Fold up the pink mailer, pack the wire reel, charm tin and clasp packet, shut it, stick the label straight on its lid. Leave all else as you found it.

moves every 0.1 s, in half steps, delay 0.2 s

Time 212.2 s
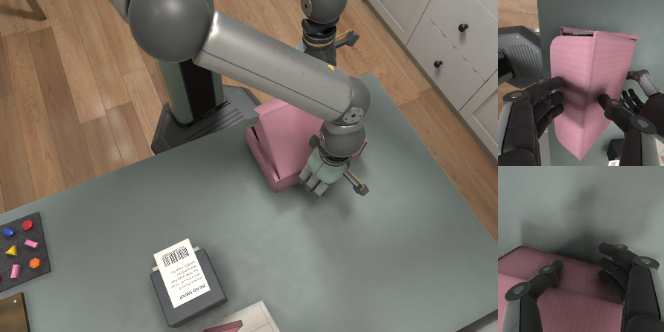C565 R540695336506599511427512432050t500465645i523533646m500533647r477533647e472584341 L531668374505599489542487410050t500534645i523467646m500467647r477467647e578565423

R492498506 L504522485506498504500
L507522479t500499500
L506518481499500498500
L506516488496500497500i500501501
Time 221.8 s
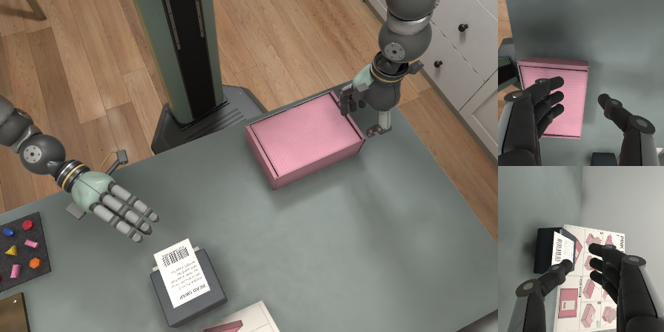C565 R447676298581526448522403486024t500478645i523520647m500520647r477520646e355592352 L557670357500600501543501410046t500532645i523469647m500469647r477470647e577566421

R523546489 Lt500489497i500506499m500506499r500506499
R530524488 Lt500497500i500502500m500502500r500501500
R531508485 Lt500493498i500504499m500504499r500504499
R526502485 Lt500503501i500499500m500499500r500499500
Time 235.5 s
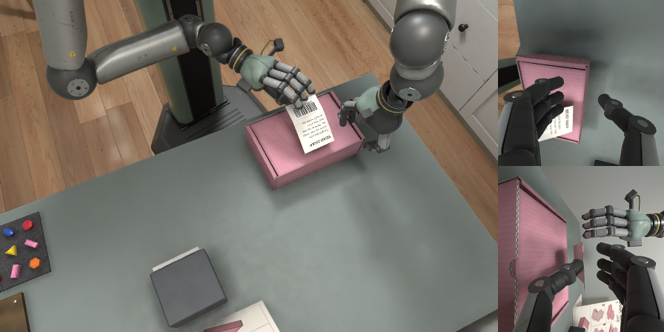C565 R524672371580520443513402483018t500495643i523531647m500531643r477531647e402658378 L557673354492598516543518411050t500534645i523467647m500467647r477467647e567572411

hold
hold
R500502496512500503500 L463508487
R503506492523502507500 L427518473
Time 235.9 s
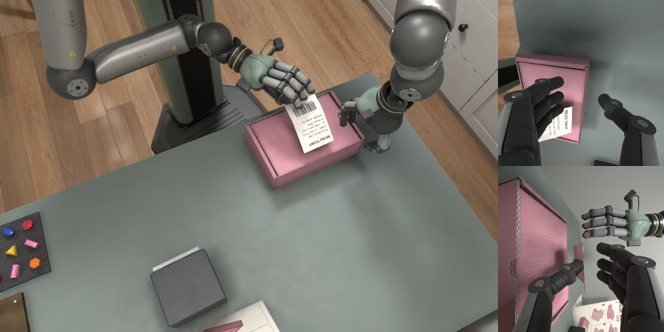C565 R524672371580520443513402483018t500495643i523531647m500531643r477531647e402658378 L557673354492598516543518411050t500534645i523467647m500467647r477467647e567572411

R501512493524500508500 L414522469
R497516499520500508500e503492483 L422526471
R496518506514500506500 L451532486
R498520510512500506500 L479536502
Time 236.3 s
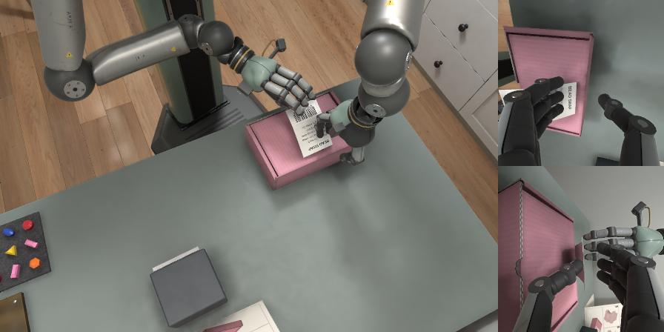C565 R524675369578534447518407467018t500495643i523531647m500531643r477531647e402657375 L541678347492598516543518411050t500534645i523467647m500467647r477467647e556577403

R499520512510500506500 L498532505
R498518510510500506500 L501530506
R498510505 L501524502
L498524501
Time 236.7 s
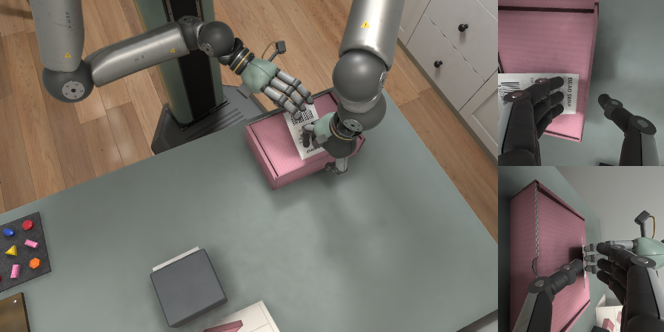C565 R523680371576541450522411460018t500495643i523531647m500531643r477531647e401656375 L538686347492598516543518411050t500534645i523467647m500467647r477467647e553582402

R499500503 L498524501
L499532503r500501500
L499532503
L499532503
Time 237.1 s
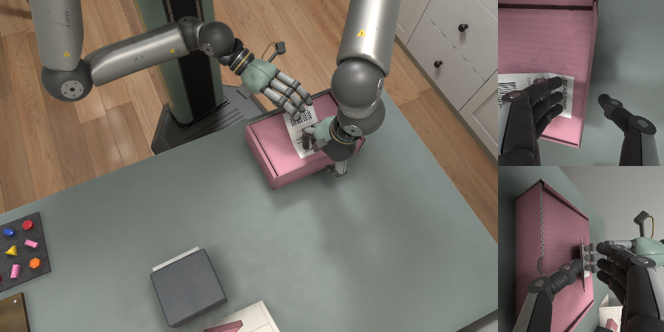C565 R523681371576542450522411459019t500494643i523531647m500531643r477531647e401656375 L539687347491598517543519412051t500534645i523465646m500466646r477465646e550584401

Lm500502501r500502501
Li500503502m500502502r500503501
hold
Li500504502m500503502r500504501
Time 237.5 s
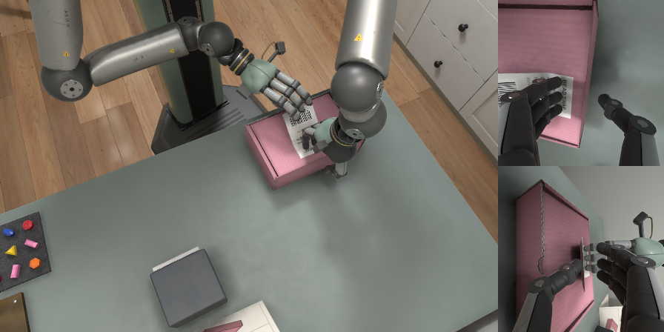C565 R523681371576542450522411459019t500494643i523531647m500531643r477531647e401656375 L539688346491598518543521412051t500534645i523465646m500465646r477465646e549585400

hold
Lr500504501
R502498499 Li500504502m500503502r500504501
R502498499502500499500
Lr500504501
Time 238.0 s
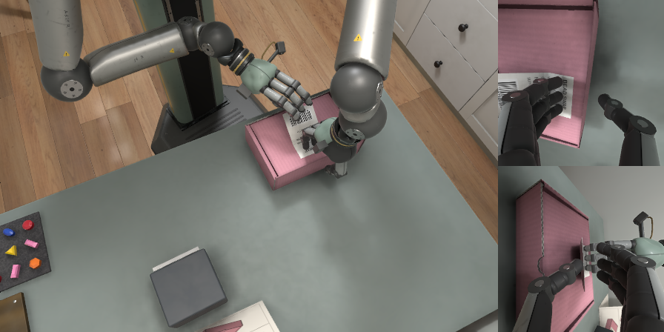C565 R523681371576542450522411459019t500494643i523531647m500531643r477531647e401656374 L539687346491598519543521412051t500534645i523466646m500466646r477466647e548585400

Li500504501m500503501
R503500501 Lr500505500
Li500505501
R501498502
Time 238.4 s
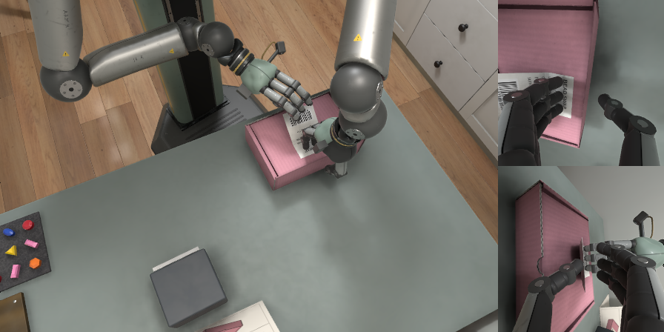C565 R523680371576542451521412458018t500495643i523531647m500531643r477531647e401656374 L539687346491598519543521412050t500534645i523466647m500466647r477466647e548585400

R500496504 Lm500503501
R497496508
R496496511 Lr500505500
R497494512
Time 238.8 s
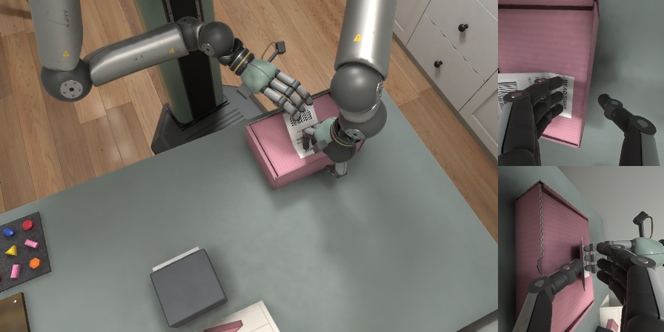C565 R523680371576542450522412458019t500494643i523531647m500531643r477531647e401656374 L538687347491598519543521412050t500534645i523466647m500467647r477466647e548585400

R495494513
R496492515 Li500505501
R495492518
Lm500504501r500506500
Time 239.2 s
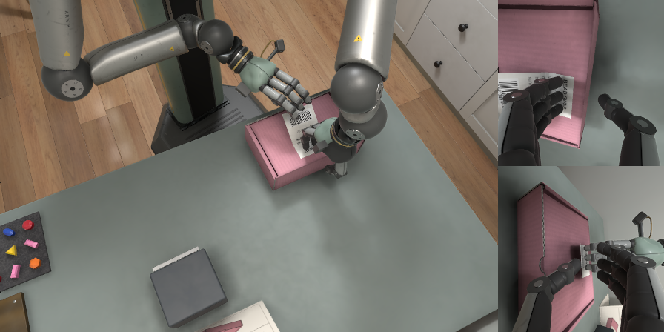C565 R522680372576542450522412458022t500491645i523531647m500531643r477531647e401657376 L538687347491598519543521412050t500534645i523466647m500466647r477466647e548585400

R496494515 Lr500506499
Rm500500501 Li500507500r500507499
Rm500500502
Rm500500502
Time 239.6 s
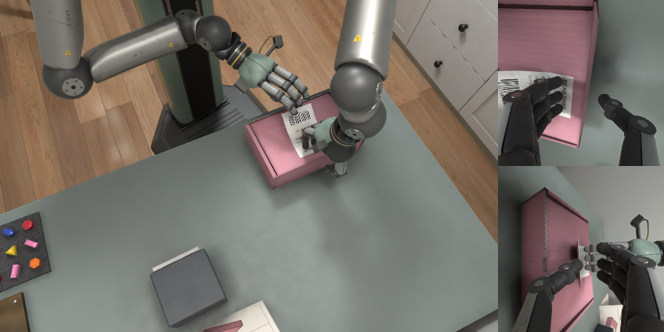C565 R521679375576542450522412459019t500494643i523531647m500531643r477531647e400657377 L538687347491598519543521412050t500534645i523466647m500466647r477466647e548585400

Rm500500502
hold
R502502499
hold
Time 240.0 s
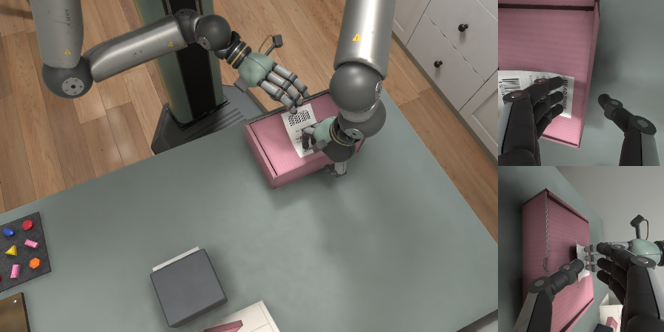C565 R521679374576542451522412458019t500495643i523531647m500531646r477531647e401657377 L538687347491598519543521412050t500534645i523466646m500467647r477467647e548585400

hold
hold
R485492514497500499500
R466484526493498499500 L500530500
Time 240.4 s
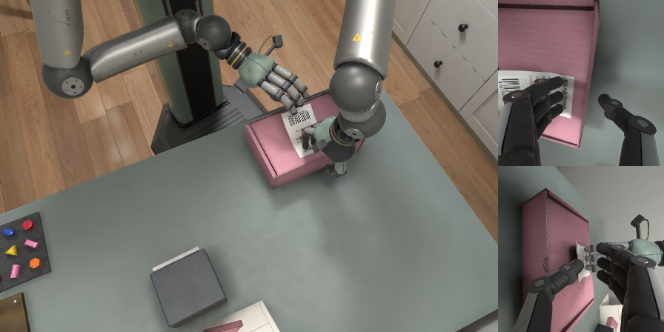C565 R521679374576542451522412458019t500495643i523531647m500531646r477531647e401657377 L538687347491598519543521412050t500534645i523466646m500467647r477467647e548585400

R439482503482498495500e448482494 L501520502i500507501r500507500
R417484471471498492500e422458467 L499508503
R406486457467496492500e408442458 L501498502m500504500
R405486455469496491500e409434460 L499488503492500497500r500503499
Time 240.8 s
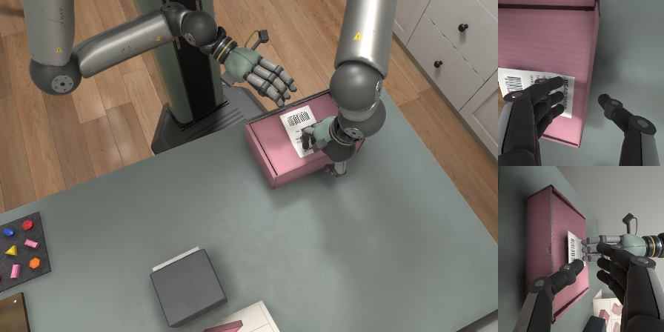C565 R509675374578533447519406470019t500495643i523531647m500531646r477531647e390653376 L538687347491598518543520412049t500534645i523468647m500468647r477470647e549584400

R409482455474496488500e420430463 L496478511483500493500i500505499m500502499r500499499e550468525
R412478452477498489500e427424464 L494472521474502488500i500499499m500498500r500495500
R417474449484500490500 L488474535472502487500i500495499m500496500
R424474448490500489500 L482482544472500489500r500496501
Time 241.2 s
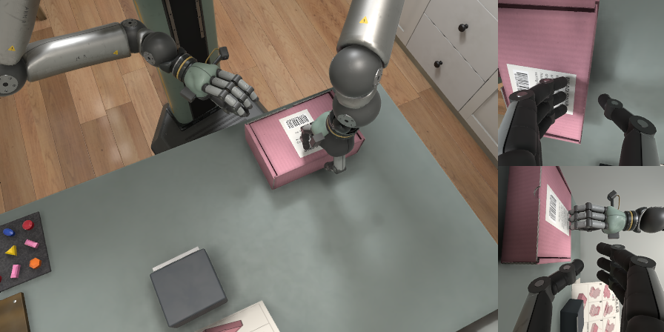C565 R489671363582516445512401490019t500495643i523531647m500531646r477531647e371638367 L537683348497600508543509410046t500534645i523472647m500470647r477471646e560578406

R456486468 L480498541478500491500
R486496489 L484512532483500493500
R500500500 L492526520491500495500
L499532507
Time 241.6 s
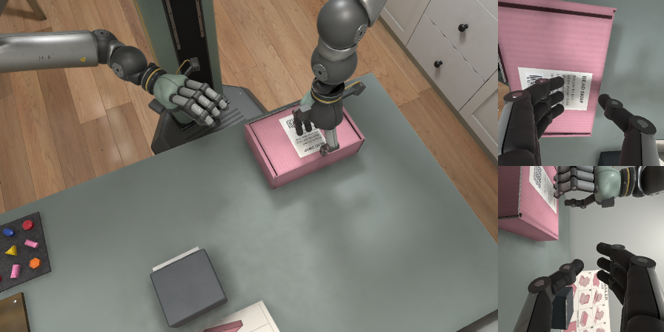C565 R478668356583510445508400494019t500495643i523531647m500531646r477531647e363627364 L534682355504600492543491410050t500534645i523468646m500467647r477467647e569575413

L499522503
hold
Li500499501
L500510504r500498501
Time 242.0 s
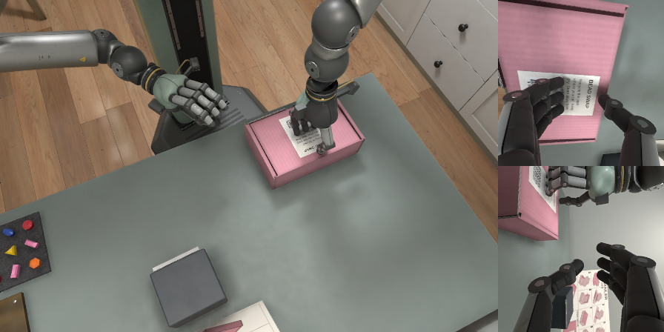C565 R478668356582509444508400494019t500495643i523531647m500531646r477531647e363627364 L533685356505599490543489410049t500534645i523468646m500468646r477468646e570577413

L493490521i500498501
R501498502 L483470539m500498501
L480478545
L482504542
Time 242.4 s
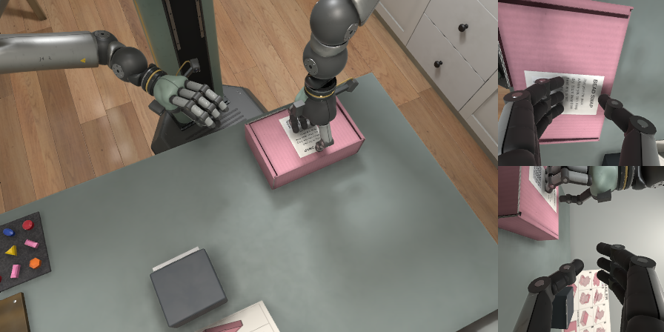C565 R478668355582510444508400494019t500495643i523531647m500531646r477531647e363627364 L532682360505599490543489410050t500534645i523467647m500467647r477467647e572575415

L490526525
L497532508r500500499
L501522502
hold
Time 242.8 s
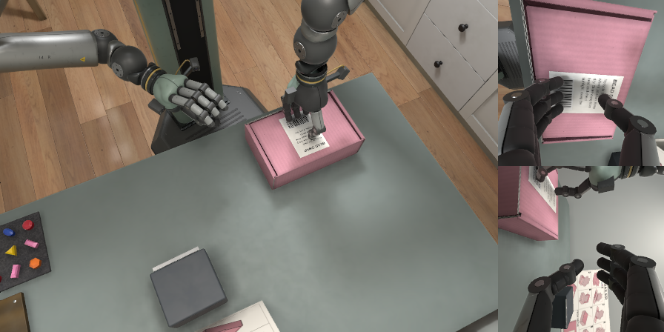C565 R478668356582510444508400494019t500495643i523531647m500531646r477531647e363627364 L529685366505599490543488410050t500534645i523467646m500467646r477467646e573578416

L502514499i500500501m500500501r500500501
Li500499501m500499501
L503514501r500499501
hold
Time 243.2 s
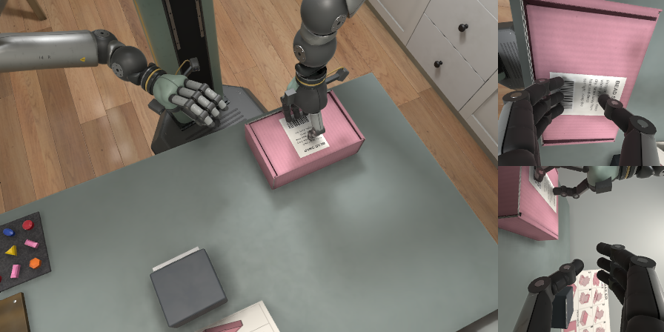C565 R478668356582510444508400494019t500495643i523531647m500531646r477531647e363627364 L529685366505599491543489410049t500534645i523467646m500467646r477467646e573578415

hold
Lr500499501
hold
R501498502
Li500499502
Li500498502m500498502
Lr500498502
hold
Rt500486501i500490499m500490500r500490500 L503512501t500502500i500497501m500497501r500497501
Rt500479502i500494500m500493500r500494500 L501496502t500505500i500492501m500492501r500492501
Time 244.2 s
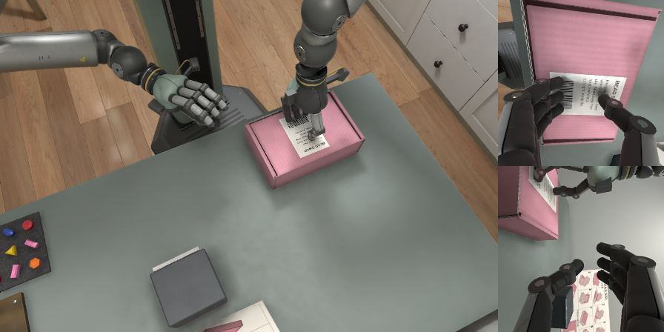C565 R478668356582510444508400494019t500495643i523531647m500531646r477531647e363627364 L529685365505599491543490410050t500534645i523467647m500467647r477467647e573578415

Rt500478502i500499500m500499500r500499500 L504472503t500508500i500488500m500488500r500488500
R500498504t500481501i500506500m500506500r500506500 L507438505t500509500i500489500m500489500r500489500e511458513
Rt500484500i500510500m500510500r500510500 L515418513i500495499m500495499r500496499e518442523
Rt500486500i500511500m500511500r500511500 L543432528i500500499m500500499e537452544
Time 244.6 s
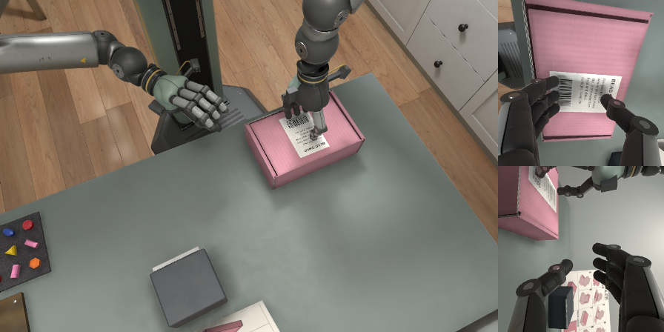C565 R478668355582510444508400494036t500474645i523527647m500527646r477527647e363627364 L530679365505599490543489410066t500541645i523457647m500457647r477457647e574573417

Rt500487500i500512500m500512500r500512500 L568456540e549468561
Rt500490500i500509500m500509500r500509500 L581468543e551474569
L584472546
L580474546
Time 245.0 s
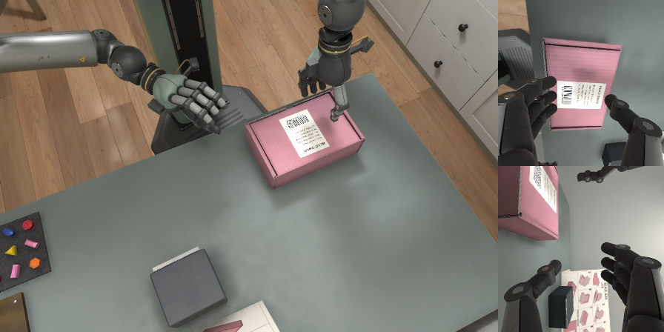C565 R478668356582510444508400494061t500460645i523539647m500539647r477539647e363627364 L540668372505599489543488410070t500544645i523457646m500457647r477457647e581566425

L580472546
L581472548
L575474546
L549484527
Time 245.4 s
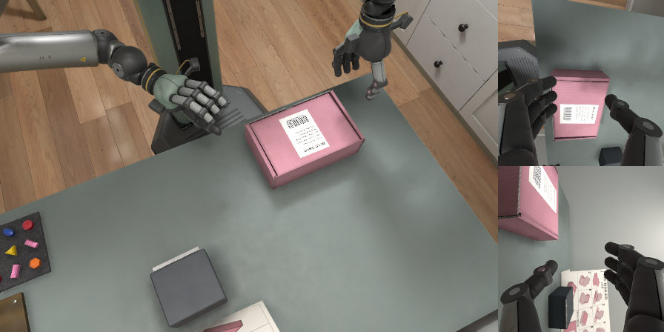C565 R478668356582510444508400494068t500456645i523542647m500542646r477542647e363627364 L560662383505599489543488410070t500544645i523457646m500457646r477457647e593561447

hold
L500498500
hold
hold
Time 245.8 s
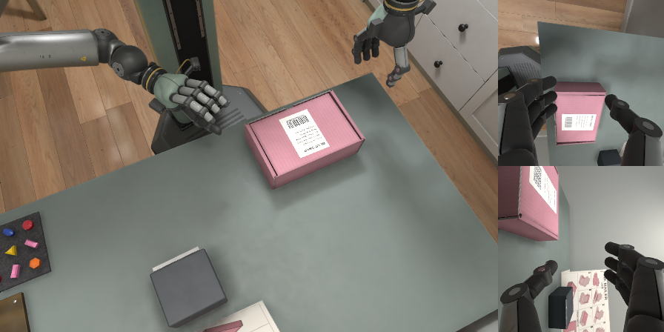C565 R478668356582510444508400494069t500456645i523542647m500542646r477542647e363627364 L567660386505599489543488410070t500544645i523457646m500457646r477457647e595561454

hold
R500498504
R498498505 L499500503
hold
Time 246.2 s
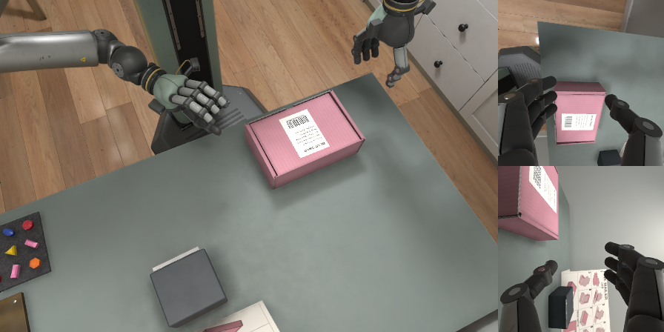C565 R478668356582510444508400494069t500456645i523542647m500542646r477542647e363627364 L567659386505599489543488410070t500544645i523457646m500457646r477457647e595561453

hold
hold
hold
hold
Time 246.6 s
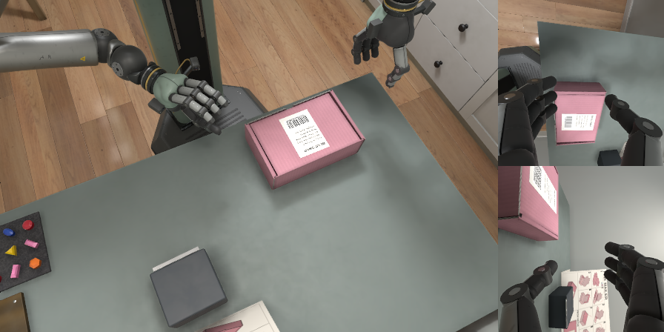C565 R478668356582510444508400494069t500456645i523542647m500542646r477542647e363627364 L567660386505599489543488410070t500544645i523457646m500457646r477457647e595561453

hold
hold
hold
hold
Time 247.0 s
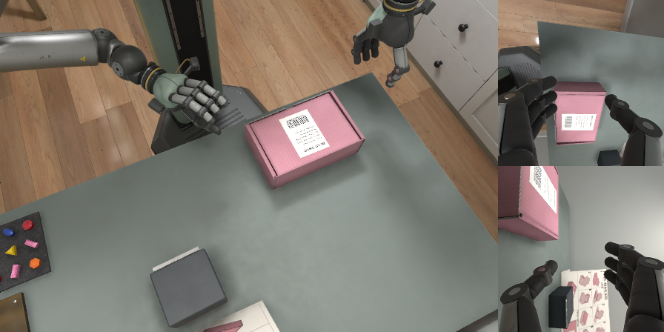C565 R478668356582510444508400494069t500456645i523542647m500542646r477542647e363627364 L567660386505599490543488410070t500544645i523457646m500457646r477457647e595561453

hold
hold
hold
hold
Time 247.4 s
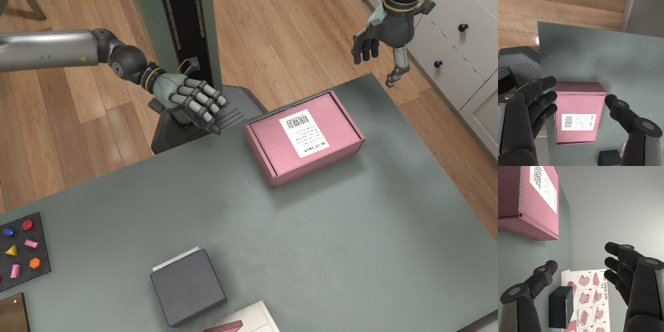C565 R478668356582510444508400494069t500456645i523542647m500542646r477542647e363627364 L567660386505599490543488410070t500544645i523457646m500457646r477457647e595561453

done
